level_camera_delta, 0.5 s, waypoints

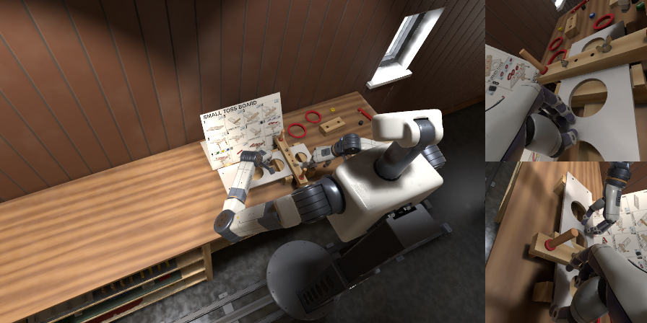R 431 1226 791, 9 98 16, -100 9 1, 37, tips 15 14 125, 15 88 125, 6 43 75, -10 40 66, -21 39 59. L 185 1283 825, 7 99 9, -59 11 -80, 11, tips 17 -35 123, 21 -61 126, 4 -61 125, -13 -62 122, -27 -64 109. Base. Camera 1362, 5 84 55, 100 -6 0

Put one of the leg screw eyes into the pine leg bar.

R584500557522546489491t500508499i500498500m500500499r500500499l500500500 L500518498499500500509t497510502i500500499m500500499l500500500 B500500500
